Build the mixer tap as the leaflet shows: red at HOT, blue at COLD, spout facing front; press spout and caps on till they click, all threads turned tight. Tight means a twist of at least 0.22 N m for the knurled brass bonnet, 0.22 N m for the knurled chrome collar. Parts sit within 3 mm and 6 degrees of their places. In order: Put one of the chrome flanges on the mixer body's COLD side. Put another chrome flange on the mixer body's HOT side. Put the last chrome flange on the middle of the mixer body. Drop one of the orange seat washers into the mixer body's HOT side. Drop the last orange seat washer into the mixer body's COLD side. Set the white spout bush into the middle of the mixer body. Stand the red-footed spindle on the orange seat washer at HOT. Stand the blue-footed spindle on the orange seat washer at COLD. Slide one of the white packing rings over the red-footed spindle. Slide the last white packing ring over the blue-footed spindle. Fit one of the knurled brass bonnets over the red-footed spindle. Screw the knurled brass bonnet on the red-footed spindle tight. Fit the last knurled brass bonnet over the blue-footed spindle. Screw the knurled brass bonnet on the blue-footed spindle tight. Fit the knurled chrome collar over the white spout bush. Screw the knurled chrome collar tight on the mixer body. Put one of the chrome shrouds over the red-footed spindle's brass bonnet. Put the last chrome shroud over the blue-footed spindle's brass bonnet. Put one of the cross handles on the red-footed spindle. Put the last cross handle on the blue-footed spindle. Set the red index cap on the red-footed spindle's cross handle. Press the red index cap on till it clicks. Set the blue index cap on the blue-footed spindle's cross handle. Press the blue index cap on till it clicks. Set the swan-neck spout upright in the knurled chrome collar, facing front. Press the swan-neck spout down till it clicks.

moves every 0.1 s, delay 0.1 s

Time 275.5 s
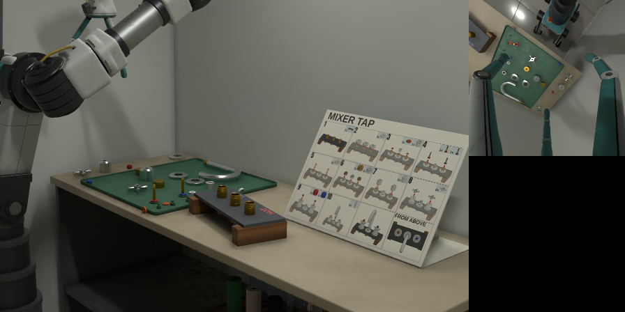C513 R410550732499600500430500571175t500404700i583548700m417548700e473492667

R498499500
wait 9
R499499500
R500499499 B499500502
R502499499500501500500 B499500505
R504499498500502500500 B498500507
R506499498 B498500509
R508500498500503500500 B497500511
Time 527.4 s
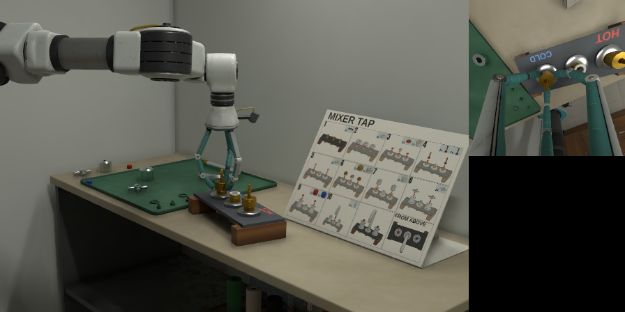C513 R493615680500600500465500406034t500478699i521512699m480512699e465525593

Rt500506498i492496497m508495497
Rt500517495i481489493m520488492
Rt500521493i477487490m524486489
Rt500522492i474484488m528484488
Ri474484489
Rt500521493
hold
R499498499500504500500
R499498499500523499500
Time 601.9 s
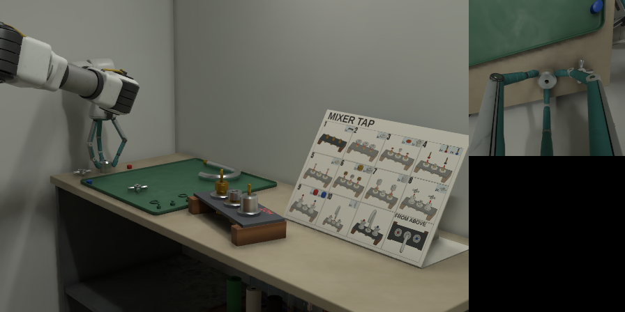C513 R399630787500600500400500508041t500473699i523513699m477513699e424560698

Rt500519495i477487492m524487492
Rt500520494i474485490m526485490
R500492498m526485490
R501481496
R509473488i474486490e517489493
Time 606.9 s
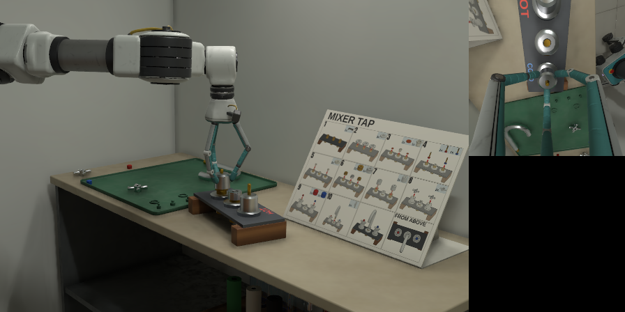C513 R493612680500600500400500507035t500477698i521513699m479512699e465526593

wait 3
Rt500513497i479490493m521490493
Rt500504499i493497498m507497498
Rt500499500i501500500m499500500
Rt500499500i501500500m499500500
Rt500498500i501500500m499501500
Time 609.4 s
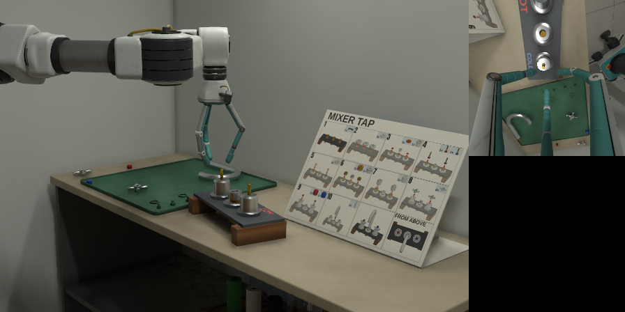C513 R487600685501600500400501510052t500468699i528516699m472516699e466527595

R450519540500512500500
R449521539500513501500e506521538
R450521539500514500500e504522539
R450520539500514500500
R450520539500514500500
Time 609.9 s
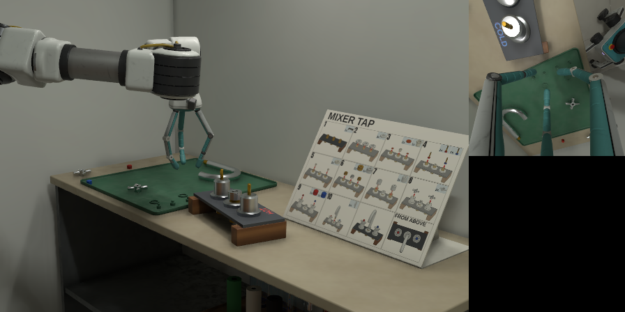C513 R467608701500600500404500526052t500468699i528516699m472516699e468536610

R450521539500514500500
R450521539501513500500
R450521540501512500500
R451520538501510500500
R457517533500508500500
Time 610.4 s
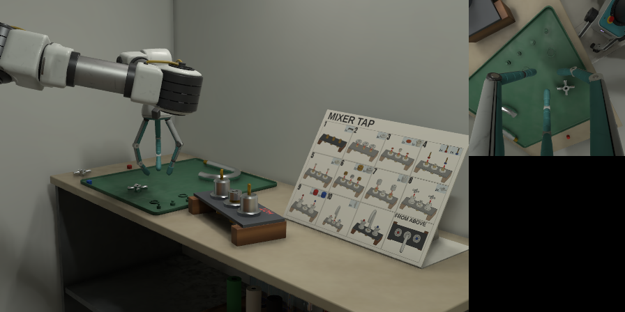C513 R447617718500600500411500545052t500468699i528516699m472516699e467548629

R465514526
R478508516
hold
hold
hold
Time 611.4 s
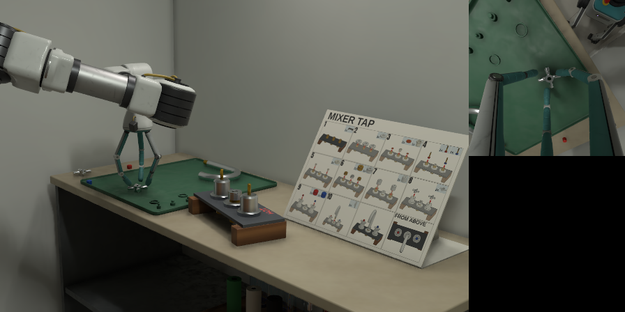C513 R434627729500600499414500551045t500471699i525515699m475515699e463557642

Rt500505499i493496499m507496499
Rt500502500i499499500m501499500
Rt500506498i494496498m506497498
Rt500499501i501501501m499501501
hold
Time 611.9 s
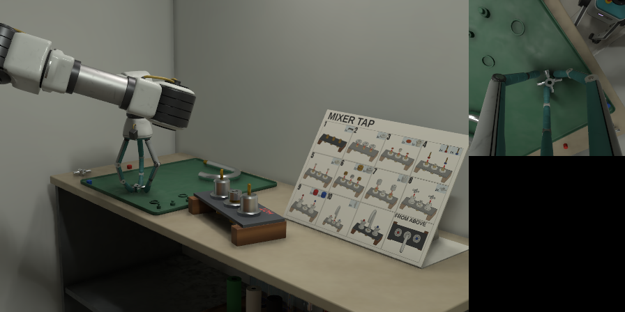C513 R434632729500600499414500551033t500477699i520511699m480511699e463558642

Rt500498501
Rt500505500i496497500m504497500
Rt500511500i490494500m509494500
Rt500504499i496497499m504498499
Rt500509497i489494496m511494496
Rt500512495i483491493m518491493
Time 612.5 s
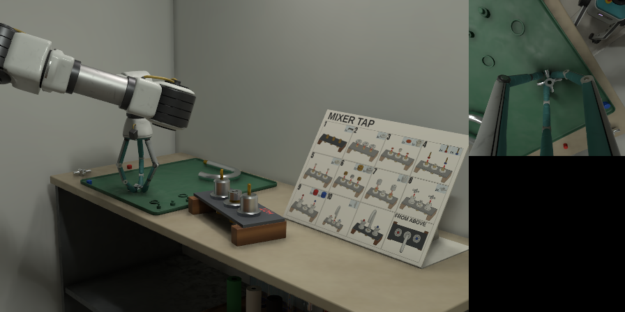C513 R434632729500600500414500551022t500484700i515508700m484508700e463558642

Rt500515495i479489492m521489492
hold
Rt500508497
R500493499i480494493m521491492
R501482498
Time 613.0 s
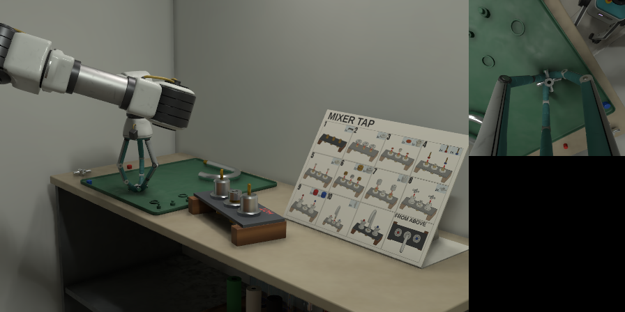C513 R434632729500600500414500551013t500491696i513504698m486506698e463558642

R508472491t500507498
R518467480
R529468467500499500500
R538470459
R543473454500497500500
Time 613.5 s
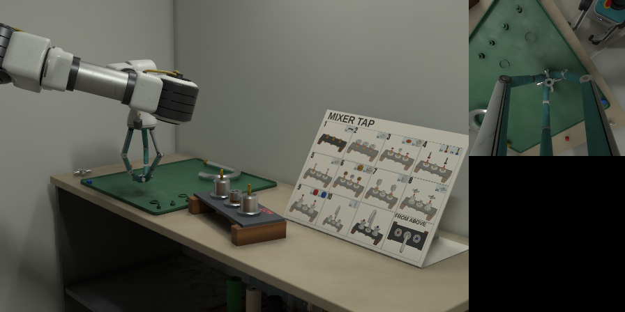C513 R437624725500600500414500551013t500491696i513504698m486506698e465553636

R545474452500497500500i480495493
R545474452500496500500
R544474452500496500500
R544474452499496500500
R545474452499496500500
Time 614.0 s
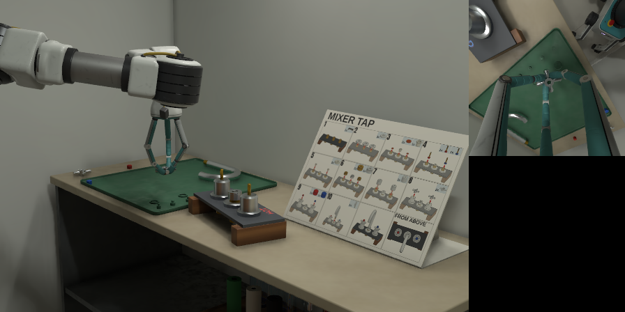C513 R458612704500600500412500547013t500491696i513504698m485505698e468540613

R545474452499495500500
R545474452500495500500i479495492m522492492
R545475452500495500500
R545477452500496500500
R546481451500496499500t500506498
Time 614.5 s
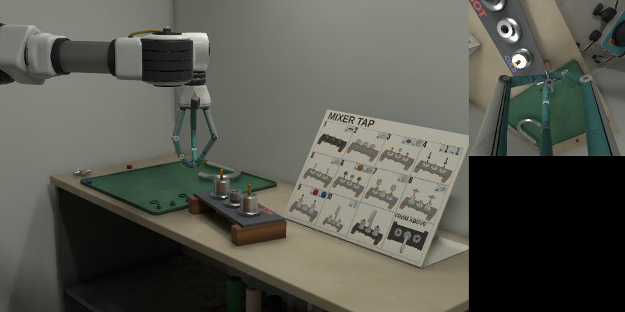C513 R477602684500600500409500541012t500491696i512505698m485505698e465526593

R547486450499496499500m523493491e485480467
R548491449499496499500e486484472
R548493449500496500500e487487476
R544495453
R537496459
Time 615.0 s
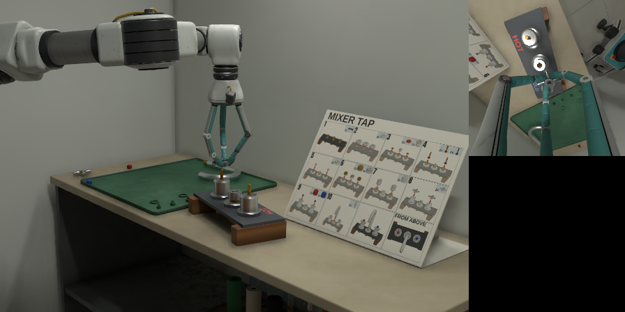C513 R497597664500600500406500535012t500491696i512505698m485506698e459517580

R526497471i479495492
R514497483
Rm523494491
R500498498
hold
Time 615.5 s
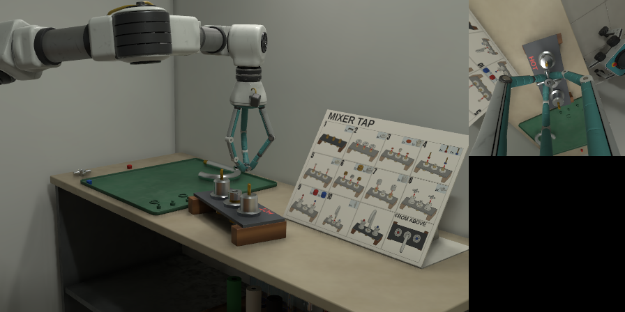C513 R508596652500600500406500534012t500491696i512505698m485506698e456514575

Rm523494492
hold
R498498500
Rt500505498
R497498501
hold
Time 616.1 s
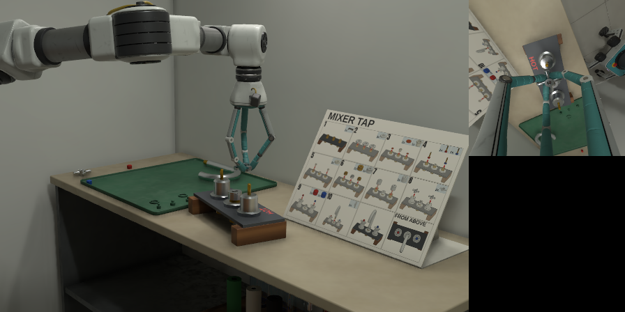C513 R508596652500600500406500534012t500492696i513505698m485506699e456514575

Ri478495492
Rt500504499
hold
Rm523494491
R500499497i478496492
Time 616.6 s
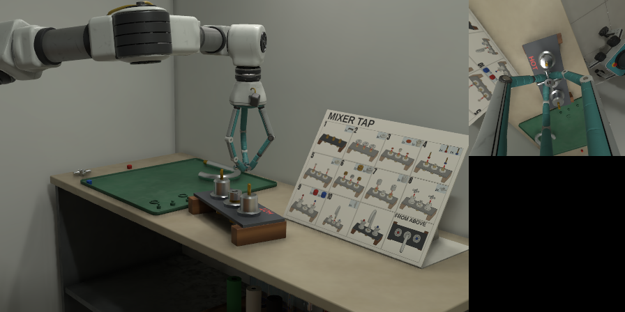C513 R508596652500600500406500534013t500491697i513505698m485506699e456514576

R503505487
R507512476500499500500
R507514477
R504511485
R500509495
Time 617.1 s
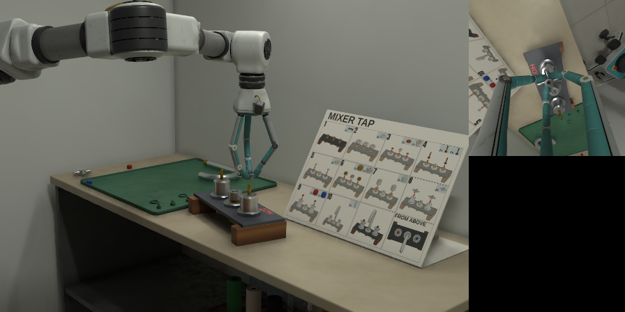C513 R510600646500600500406500533013t500491697i512505698m485506699e455513573

R498509499
R498511500
R498513500m524494491
R498514499t499504499
R499514499
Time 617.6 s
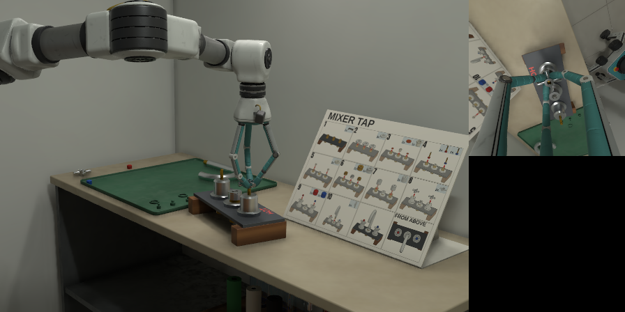C513 R510605646500600500406500533013t500491697i512505698m485506699e455513574

R498509499t499504499
Rt499504499
Rt499504499
Rt499504499
Rt499504499
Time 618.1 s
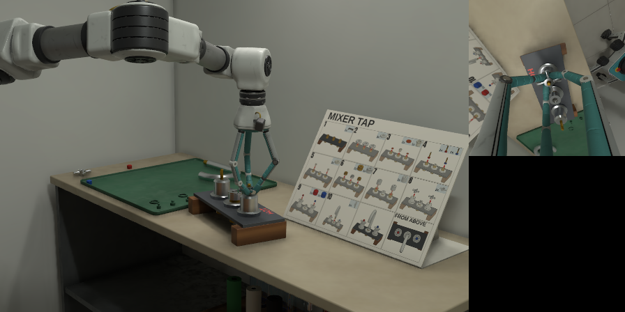C513 R510609646500600500406500533013t500491697i512505698m485506699e455513574

Rt499504499
Rt500502499i489498496m512497496
Rt500500499i500500501m500500501
Rt500499500i501500500m499500500
R499499500t500498500i501501500m499501500
Rt500498500i501501499m499501499
Rt500497500i502502499m499502499
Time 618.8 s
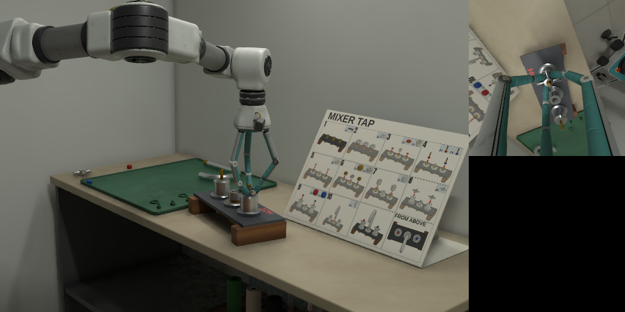C513 R510609645500600500406500533017t500490697i514506699m483507699e455513574

Rt500490501i506505500m494505500
Rt500489502i506505501m494505501
Rt500491502m496504501
Ri502502501m500502500
hold
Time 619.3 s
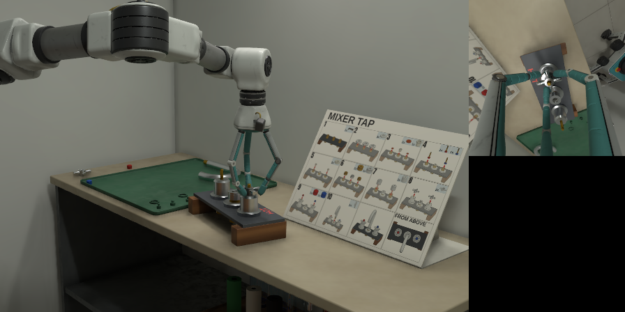C513 R510609646500600500406500533035t500477699i521511699m477512699e455513574

Rt500499500m501500500
R498492499
R498481500
R494471504
R488467511
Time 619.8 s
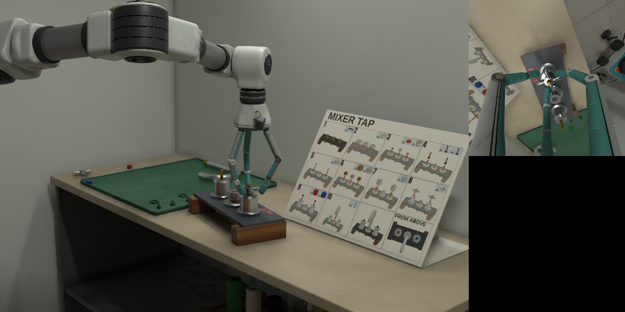C513 R510607646500600500406500533037t500475699i521512699m478512699e455513574

R477474522
R465486534e507510509
R455498544
R450506550
R449508551
